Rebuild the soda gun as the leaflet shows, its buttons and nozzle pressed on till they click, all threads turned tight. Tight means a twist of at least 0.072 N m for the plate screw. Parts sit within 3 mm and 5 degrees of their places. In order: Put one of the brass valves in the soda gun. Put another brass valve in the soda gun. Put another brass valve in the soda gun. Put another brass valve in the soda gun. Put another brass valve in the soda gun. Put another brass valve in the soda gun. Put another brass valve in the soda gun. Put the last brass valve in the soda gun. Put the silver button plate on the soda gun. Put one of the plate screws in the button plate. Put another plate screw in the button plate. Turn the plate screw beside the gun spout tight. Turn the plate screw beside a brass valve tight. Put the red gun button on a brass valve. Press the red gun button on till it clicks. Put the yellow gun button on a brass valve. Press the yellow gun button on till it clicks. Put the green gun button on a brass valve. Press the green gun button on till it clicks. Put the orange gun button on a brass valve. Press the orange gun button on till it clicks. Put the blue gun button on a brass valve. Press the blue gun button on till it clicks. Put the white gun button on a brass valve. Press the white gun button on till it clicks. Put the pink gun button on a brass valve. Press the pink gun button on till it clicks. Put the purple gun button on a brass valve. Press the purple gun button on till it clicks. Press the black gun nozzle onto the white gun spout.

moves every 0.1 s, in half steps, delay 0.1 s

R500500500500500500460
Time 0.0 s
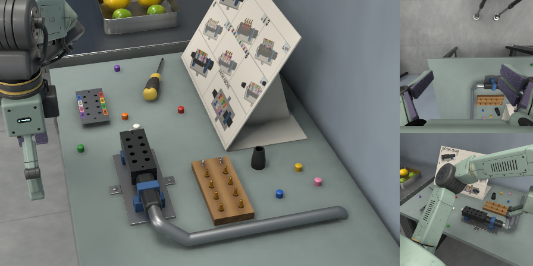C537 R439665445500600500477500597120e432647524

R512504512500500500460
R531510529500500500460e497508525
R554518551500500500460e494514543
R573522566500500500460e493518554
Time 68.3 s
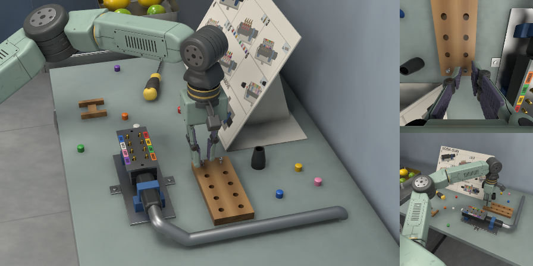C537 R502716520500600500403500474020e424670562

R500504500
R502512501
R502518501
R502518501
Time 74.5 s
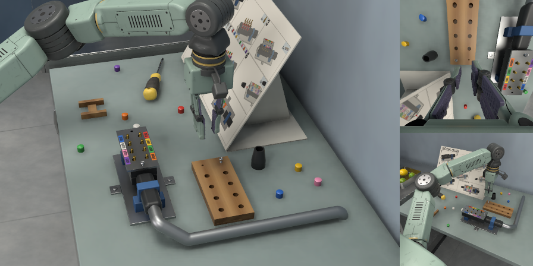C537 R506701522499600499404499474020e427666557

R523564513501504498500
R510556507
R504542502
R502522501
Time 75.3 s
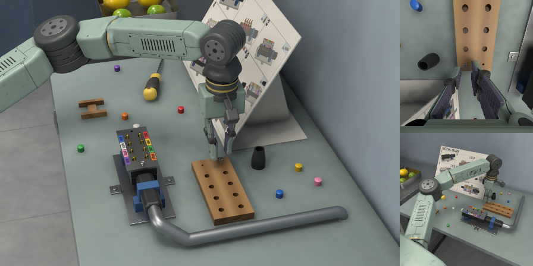C537 R511716526500600500403500476020e429674558

R503516499
R503520499
R502514501
R500508500
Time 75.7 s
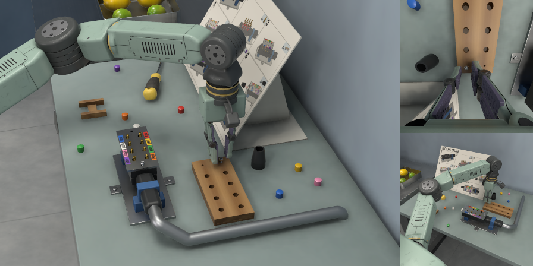C537 R512719525500600500403500476020e429675558

R500504500
hold
hold
R500500500500500500486
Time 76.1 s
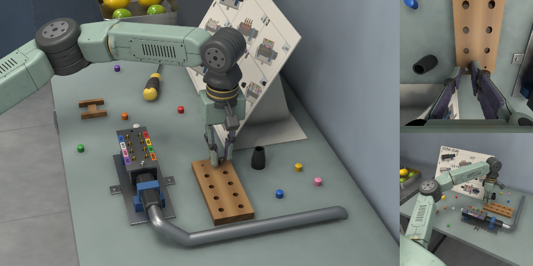C537 R512720525500600500403500476020e429676559

hold
hold
hold
hold
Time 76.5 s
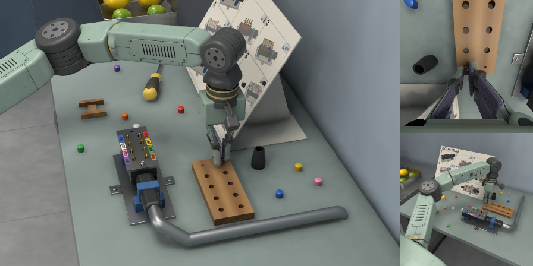C537 R512720525500600500403500476009e429676559

hold
R500500500500500500497
hold
R499488502
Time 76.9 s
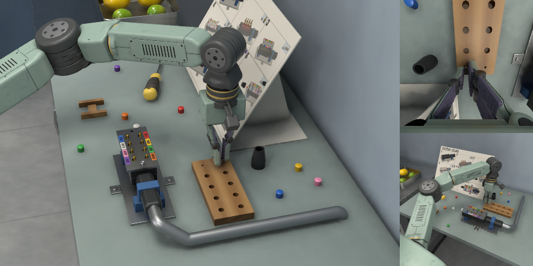C537 R512720525500600500403500476008e429676559

R497466501
R486446502
R467438505
R444442512
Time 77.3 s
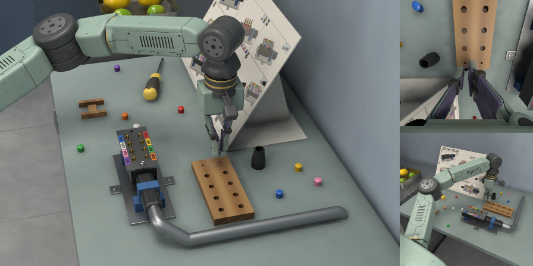C537 R510713526500600500403500476008e428673558

R424450518
R410462521
R399472520
R393480522
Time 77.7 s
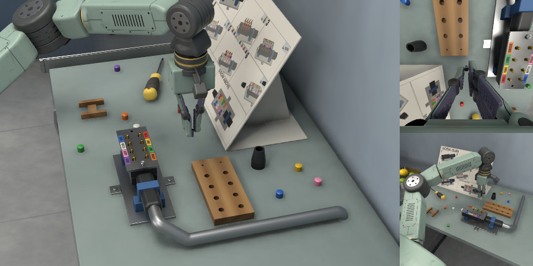C537 R494703529501600500403501476008e418667566

R393484524
R401490521
R410496519
R431508513
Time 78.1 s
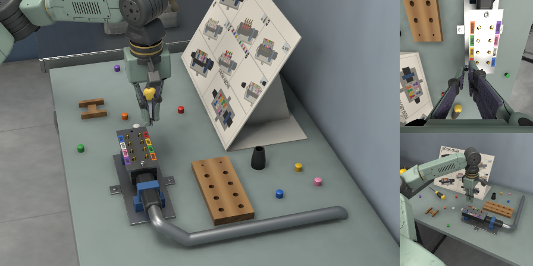C537 R473700534501600500403501476008e400665577

R454518510
R476520505
hold
hold
